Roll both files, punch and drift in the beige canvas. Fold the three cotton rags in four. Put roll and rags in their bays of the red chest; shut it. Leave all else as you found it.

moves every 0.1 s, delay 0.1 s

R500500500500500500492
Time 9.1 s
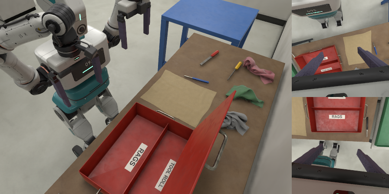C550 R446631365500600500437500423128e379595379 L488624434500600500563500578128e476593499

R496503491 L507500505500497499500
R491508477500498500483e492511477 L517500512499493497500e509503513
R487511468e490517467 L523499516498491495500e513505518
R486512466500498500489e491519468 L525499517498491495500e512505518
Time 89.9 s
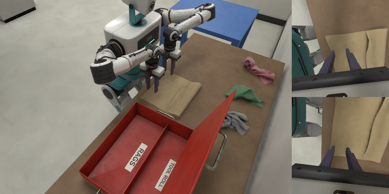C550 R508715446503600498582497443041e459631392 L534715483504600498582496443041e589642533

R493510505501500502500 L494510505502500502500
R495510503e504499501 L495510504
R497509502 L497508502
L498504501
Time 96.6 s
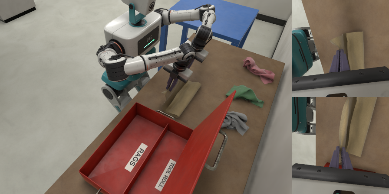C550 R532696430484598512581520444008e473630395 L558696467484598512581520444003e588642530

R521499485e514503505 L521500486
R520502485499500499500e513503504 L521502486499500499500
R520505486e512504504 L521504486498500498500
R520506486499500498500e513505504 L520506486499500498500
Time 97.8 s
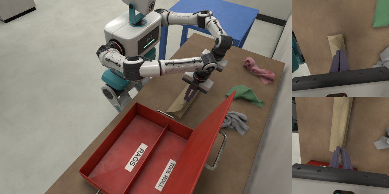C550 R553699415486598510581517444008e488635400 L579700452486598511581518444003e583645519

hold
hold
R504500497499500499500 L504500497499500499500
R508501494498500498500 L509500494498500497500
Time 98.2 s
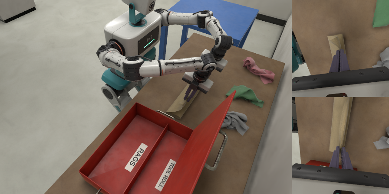C550 R553699415486599510581517444008e488635400 L579700452486598510581517444003e583645519

R511502492498500498500 L511501493498500497500
R512502492498501497500 L512502492498500497500
R512502492498500497500 L512502491498500497500
R512501491498500497500 L513502491498500497500
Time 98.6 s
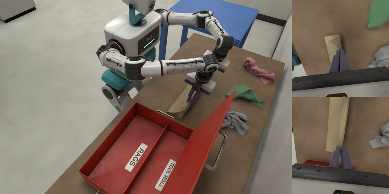C550 R557700412489599507581513443008e489636401 L583700449490599507582513444003e583645518

R512502492498500497500 L512502492498500497500
R511503492498500497500 L511503493498500497500
R509506493498500497500e503500502 L510505494498500497500
R508509494 L508509494498500498500
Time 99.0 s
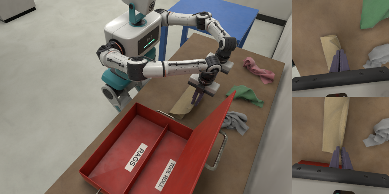C550 R562701409494600505582508443008e492637402 L588701445494600505582508443003e581646516

R508513495499500498500 L508513495499500498500e500503499
R508517495498500498500 L508517495499500498500e501505501
R506519495498500498500 L507519495498500498500e503508501
R506519496499500498500 L506519496498500498500e503508501
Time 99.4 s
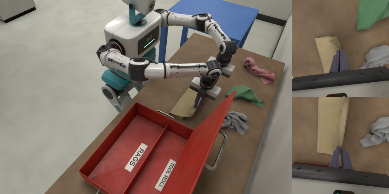C550 R566706406497600503582504443008e493639402 L592707443497600503582504443003e581648515

R505516496499500498500 L506516496499500497500
R504512497498500498500 L505513497499500498500
R502507498 L502507498499500499500
hold
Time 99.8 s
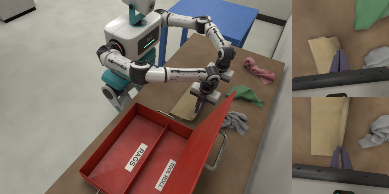C550 R568714405499600500582501443008e494642402 L594714441500600501582501443003e582651515

hold
hold
R501500500
hold
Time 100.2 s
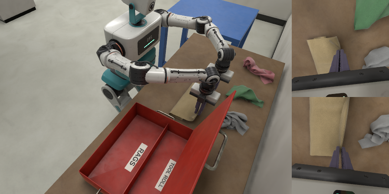C550 R568714404500600500582500443008e494642401 L594714441500600500582500443003e582652515

hold
hold
hold
hold
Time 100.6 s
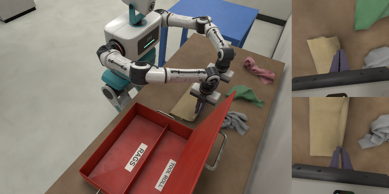C550 R568714404500600500582500443008e494642401 L594714441500600500582500443003e582652515

hold
hold
hold
hold
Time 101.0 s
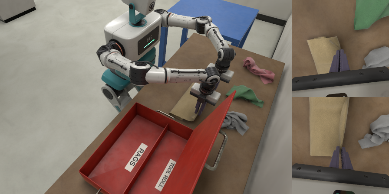C550 R568714404500600500582500443008e494642401 L594714441500600500582500443003e582652515

R500501499500500500506 L501501500500500500512
R501502499500500500521 L502502499500500500527
R502503499 L502503499
R502502498500500500530 L503502499500500499536
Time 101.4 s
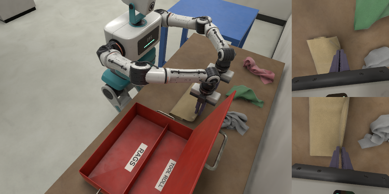C550 R569715404500600500582500443008e494643401 L594715441500600500582500443003e582652515

R503499498 L504499498
R504497498500500500514 L503497497500500500524
R504495498 L503495497
R503493498500500500511 L503493498500500500511
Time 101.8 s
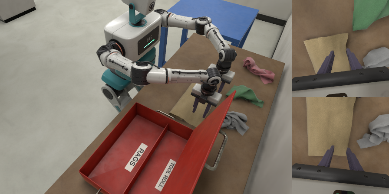C550 R570715403500600500582500443046e495643402 L596715440500600500582500443046e581652513

R499490500 L499490501
R494488504500500500512 L494488504500500500511
R488487507 L489487508
R485487510500500500511e485488494 L486487510500500500512
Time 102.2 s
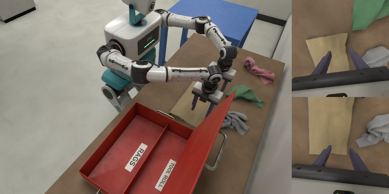C550 R570710404500600500582500443069e495641402 L595710440500600500582500443068e581650514

R484489511e485487495 L484489511
R484492512500500500508 L483492511500500500508
R486498512 L483498509
R487502513501500500508 L483502508500500501508
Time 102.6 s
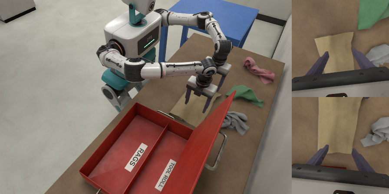C550 R563706408500600500582500443088e488636400 L589706445501600500582499443088e584647520

R487506516 L481506506e503498507
R487508518500500501508 L480508505500500500508
R488510518 L479509505
R490510517501500500508e495498498 L480510504500500501508
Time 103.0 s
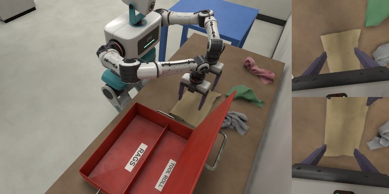C550 R557708415500600500582500443104e484636398 L580708448501600500582499443104e586646523

R491508515 L483509503
R493506511 L487506502
R497503506 L493503501
R499501502
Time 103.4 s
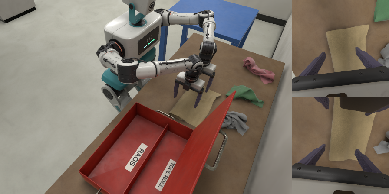C550 R553712422500600500582500443112e482635397 L573712450501600500582499443112e586648523

L499501500
hold
R500501500500500500497 L500501500501500500497
R499508501500500500497 L499507501
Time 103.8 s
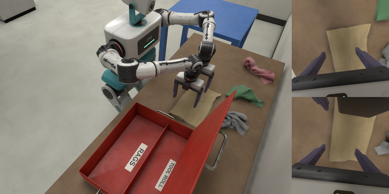C550 R553712422500600501582500443112e482635397 L572712450500600500582500443112e586648523

R498515502 L498515502500500500500
R497518502 L498518502
R497518501 L498518502500500500497
R498516501 L498516501
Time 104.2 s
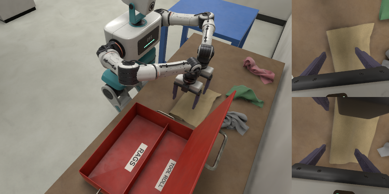C550 R552717423500600501582500443109e483638396 L571717450500600500582500443109e587650523

R499514501500500500496 L498514501
R499512501e503501501 L499512501
R499510500e502501501 L499511501
R500507500 L500508500
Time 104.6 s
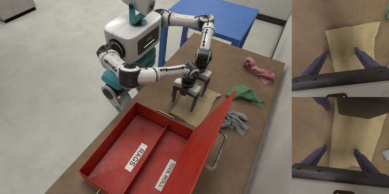C550 R551723423500600501582500443105e483640396 L571723451500600501582500443106e588654523

R500506500 L500505500500500500497e500499500
L500502500
hold
hold
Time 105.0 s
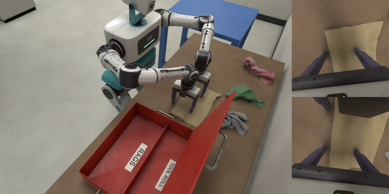C550 R551726423500600501582500443105e484641395 L571726451500600501582500443106e588654523

R500500500500500500495 L500500500500500500495
hold
hold
hold
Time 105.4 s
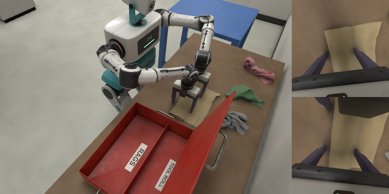C550 R551726423500600501582500443105e484641395 L570726451500600500582500443099e588654523

R500500500500500500496
hold
R500500500500500500495 L500500500500500500495
hold
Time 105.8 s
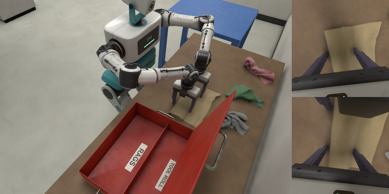C550 R551726423500600500582500443096e484641395 L570726451500600500582500443099e588654523

R500500500500500500497
hold
L500500500500500500495
hold
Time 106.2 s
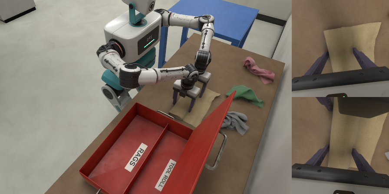C550 R551726423500600500582500443088e484641395 L570726451500600500582500443094e588654523

hold
hold
R500500500500500500495 L500500500500500500495
hold
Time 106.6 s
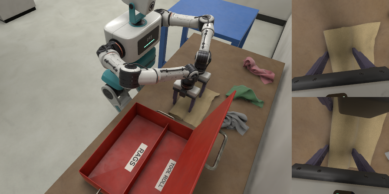C550 R551726423500600500582500443088e484641395 L571726451500600500582500443089e588654523

L500500500500500500496
hold
hold
R500500500500500500497
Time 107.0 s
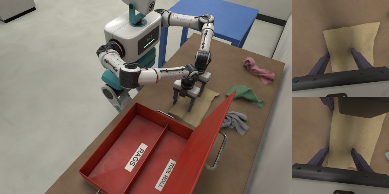C550 R551726423500600500582500443083e484641395 L571726451500600500582500443080e588654523

hold
hold
R500500500500500500495 L500500500500500500495
hold
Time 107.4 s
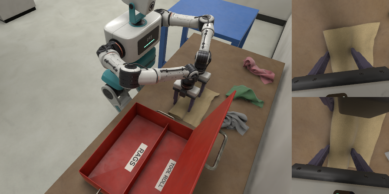C550 R551726423500600500582500443080e484641395 L571726451500600500582500443080e588654523

R500500500500500500497
L500500500500500500497
hold
hold
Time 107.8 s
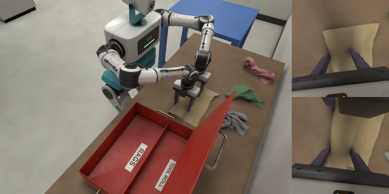C550 R551726423500600500582500443072e483641395 L571726451500600500582500443072e588654523

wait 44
R500500500500500500495 L500500500500500500495
hold
hold
hold
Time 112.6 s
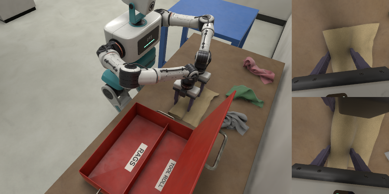C550 R551726423500600500582500443072e483641395 L570726451500600500582500443072e588654523

R499500500500500501497 L500500500500500500497
hold
R500501500500500500500
hold
R500500500500500500495 L500500500500500500495
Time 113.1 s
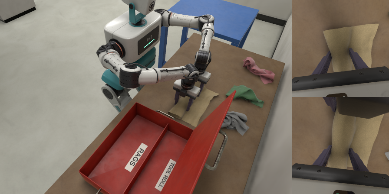C550 R551726423500600500582500443064e484641396 L570726451500600500582500443065e588654523

R500500500
R500500500500500500497 L500500500500500500497
hold
hold
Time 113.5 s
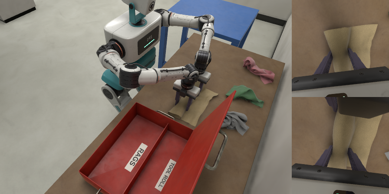C550 R551726423500600500582500443057e484641396 L570726451500600500582500443057e588654523

hold
R500500500500500500495 L500500500500500500495
hold
L500501500500500500497
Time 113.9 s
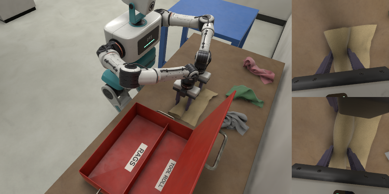C550 R551726423500600500582500443052e484641395 L570726451500600500582500443053e588654523

hold
hold
R500500500500500500495 L500500500500500500496
hold
